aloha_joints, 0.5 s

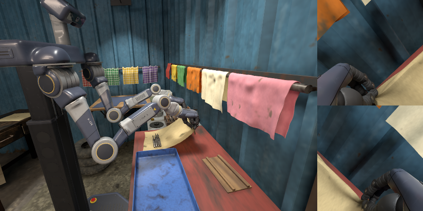R joints 20 33 -41 89 10 -60 15, 623 -102 944, 30 6 -95, 93 19 30, 0, tips 20 47 122, 25 57 126, 8 54 124, -10 43 56, -22 42 51. L joints -35 33 39 89 -3 -63 -21, 623 109 944, 29 -7 -95, -93 20 -30, 0, tips 18 -54 119, 23 -58 125, 5 -45 120, -11 -43 56, -22 -42 51. Torso joints 611. Base. Camera 384 -801 1290, 9 95 -29, 99 -11 -5
[-0.610, 0.570, 0.676, 1.554, -0.054, -1.092, -0.361, 0.00, 0.018, -0.054, 0.119, 0.023, -0.058, 0.125, 0.005, -0.045, 0.120, -0.011, -0.043, 0.056, -0.022, -0.042, 0.051, 0.344, 0.579, -0.710, 1.553, 0.171, -1.051, 0.255, 0.00, 0.020, 0.047, 0.122, 0.025, 0.057, 0.126, 0.008, 0.054, 0.124, -0.010, 0.043, 0.056, -0.022, 0.042, 0.051, 0.611, 0.000, 0.000, 0.000]

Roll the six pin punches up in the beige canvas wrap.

[-0.577, 0.566, 0.700, 1.361, 0.007, -0.873, -0.433, 0.00, 0.019, -0.071, 0.108, 0.020, -0.040, 0.118, 0.005, -0.042, 0.117, -0.011, -0.043, 0.056, -0.021, -0.041, 0.051, 0.317, 0.569, -0.708, 1.358, 0.152, -0.829, 0.246, 0.00, 0.019, 0.073, 0.108, 0.020, 0.039, 0.118, 0.005, 0.041, 0.117, -0.010, 0.043, 0.056, -0.022, 0.042, 0.051, 0.611, 0.000, 0.000, 0.000]
